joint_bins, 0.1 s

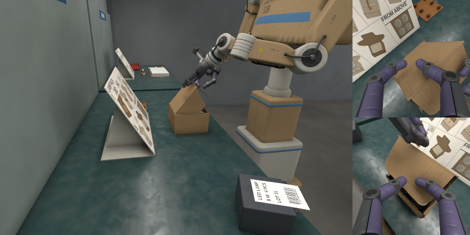R joints 3 17 -38 104 -17 -36 109, 393 -25 195, 58 60 -55, 71 -70 0, 14, tips 0 -16 146, 0 14 146. L joints 21 5 -27 90 -40 -55 121, 481 35 217, 52 -46 -72, -66 -75 0, 15, tips 0 16 146, 0 -15 147. Torso joints 702. Base. Camera 684 876 422, -17 -91 -39, -98 18 2

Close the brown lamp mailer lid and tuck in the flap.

127 128 128 126 130 131 126 35 128 128 128 128 128 128 127 128 128 129 129 128 128 28 128 128 128 128 128 128 128 128 128 128
